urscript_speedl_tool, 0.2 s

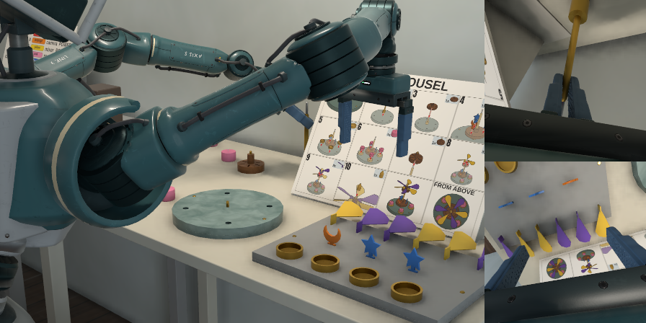R 220 319 1151, 0 100 0, -67 0 74, 110. L 145 383 1570, 76 65 2, -3 0 100, 10. Base. Camera 496, 0 29 96, 100 1 0

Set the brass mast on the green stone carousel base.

speedl(in_tool([0.000, 0.000, 0.000, 0.00, 0.00, 0.00]), a=5) # right
rq_move(0) # right
speedl(in_tool([-0.033, -0.077, -0.102, 0.11, 0.01, 0.08]), a=5) # left
rq_move(255) # left
set_base([0.000, 0.000, 0.00])
